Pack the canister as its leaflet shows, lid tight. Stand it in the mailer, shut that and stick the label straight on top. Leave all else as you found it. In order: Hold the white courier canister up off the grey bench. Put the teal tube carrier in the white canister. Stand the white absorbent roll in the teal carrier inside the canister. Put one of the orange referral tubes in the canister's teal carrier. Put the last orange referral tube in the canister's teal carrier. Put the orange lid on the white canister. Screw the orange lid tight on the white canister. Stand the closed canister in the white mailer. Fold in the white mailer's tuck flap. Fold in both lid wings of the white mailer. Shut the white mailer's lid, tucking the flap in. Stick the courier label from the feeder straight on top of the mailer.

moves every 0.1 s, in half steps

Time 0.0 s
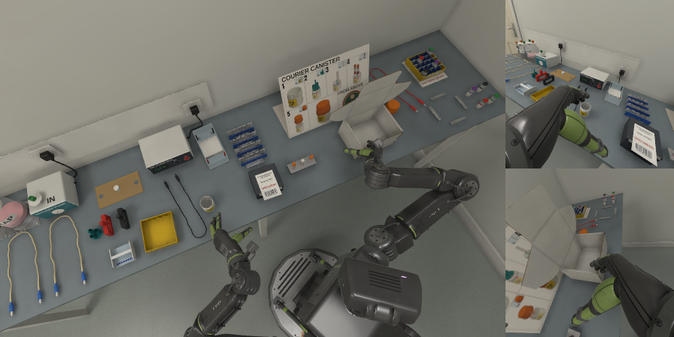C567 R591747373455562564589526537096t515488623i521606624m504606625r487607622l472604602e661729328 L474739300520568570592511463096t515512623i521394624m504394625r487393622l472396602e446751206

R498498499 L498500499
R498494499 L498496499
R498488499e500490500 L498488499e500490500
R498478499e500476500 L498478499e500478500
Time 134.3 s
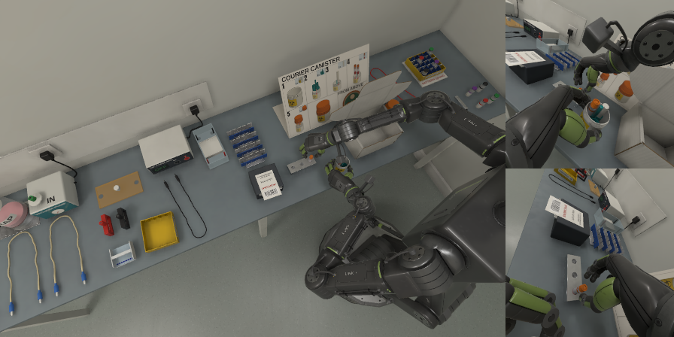C567 R550776378500600500401500511030t515524624i524569625m506569625r490540566l478539559e648715394 L579770365530552580594498466048t515484624i524422625m506422625r490457556l478458551e547752253

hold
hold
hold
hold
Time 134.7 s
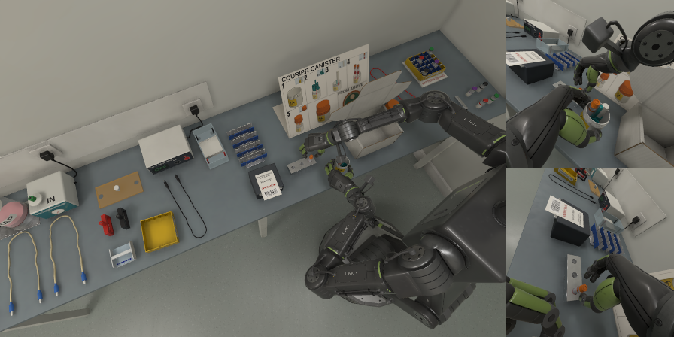C567 R550776378500600500401500511030t515524624i524569625m506569625r490540566l478539559e648715394 L579770365530552580594498466048t515484624i524422625m506422625r490457556l478458551e547752253

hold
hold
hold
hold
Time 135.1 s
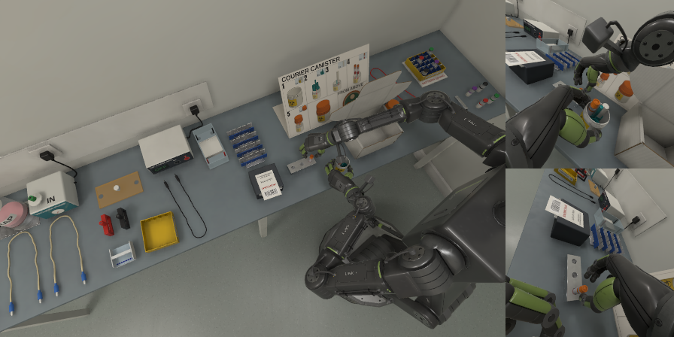C567 R550776378500600500401500511030t515524624i524569625m506569625r490540566l478539559e648715394 L579770365530552580594498466048t515484624i524422625m506422625r490457556l478458551e547752253

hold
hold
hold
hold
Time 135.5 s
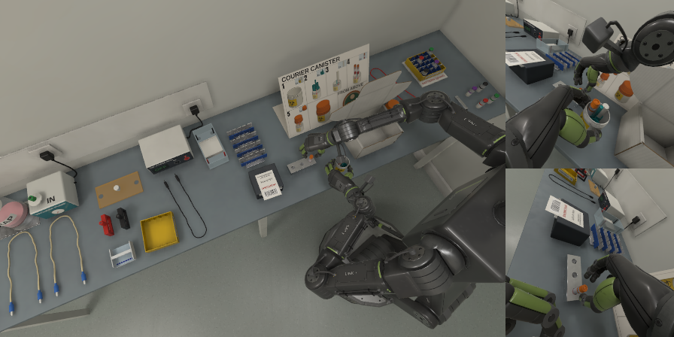C567 R550776378500600500401500511030t515524624i524569625m506569625r490540566l478539559e648715394 L579770365530552580594498466048t515484624i524422625m506422625r490457556l478458551e547752253

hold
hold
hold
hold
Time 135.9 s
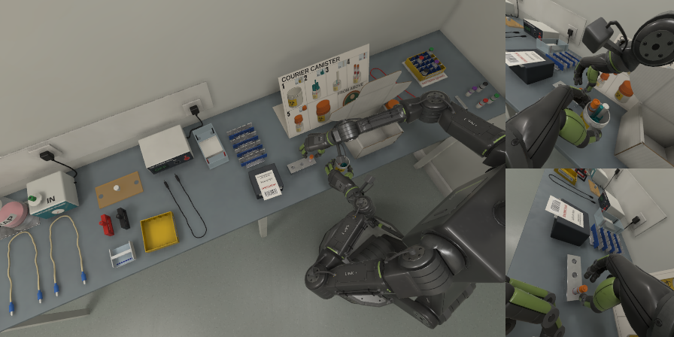C567 R550776378500600500401500511030t515524624i524569625m506569625r490540566l478539559e648715394 L579770365530552580594498466048t515484624i524422625m506422625r490457556l478458551e547752253

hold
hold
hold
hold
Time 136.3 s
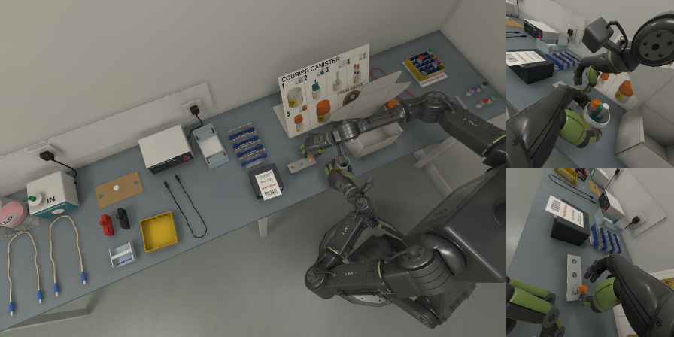C567 R550776378500600500401500511030t515524624i524569625m506569625r490540566l478539559e648715394 L579770365530552580594498466048t515484624i524422625m506422625r490457556l478458551e547752253

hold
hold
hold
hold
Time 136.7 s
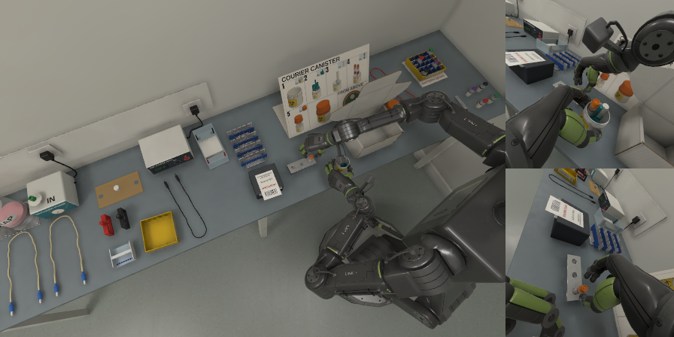C567 R550776378500600500401500511030t515524624i524569625m506569625r490540566l478539559e648715394 L579770365530552580594498466048t515484624i524422625m506422625r490457556l478458551e547752253

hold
R503506502
R503516502
R503518502
